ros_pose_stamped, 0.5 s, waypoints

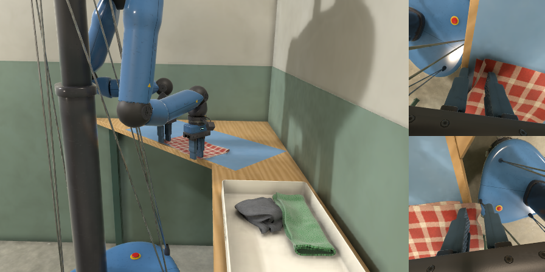R 281 -87 814, 0 0 -100, -94 -34 0, 25. L 231 147 817, 0 0 -100, 94 34 0, 26. Base. Camera -202 -1193 1241, 40 87 -28, 91 -42 2
right_pose: {position: {x: 0.2805, y: -0.0867, z: 0.8142}, orientation: {x: 0.817, y: -0.576, z: 0.000, w: 0.002}}
right_gripper: {position: 0.0248}
left_pose: {position: {x: 0.2309, y: 0.1466, z: 0.8170}, orientation: {x: -0.577, y: -0.817, z: -0.001, w: 0.001}}
left_gripper: {position: 0.0264}
base: {forward: 0.0000, left: 0.0000, turn_left: 0.000}

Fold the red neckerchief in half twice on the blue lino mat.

right_pose: {position: {x: 0.2896, y: -0.0834, z: 0.8141}, orientation: {x: 0.820, y: -0.572, z: 0.000, w: 0.000}}
right_gripper: {position: 0.0118}
left_pose: {position: {x: 0.2356, y: 0.1478, z: 0.8169}, orientation: {x: -0.578, y: -0.816, z: -0.001, w: 0.001}}
left_gripper: {position: 0.0110}
base: {forward: 0.0000, left: -0.0003, turn_left: 0.000}
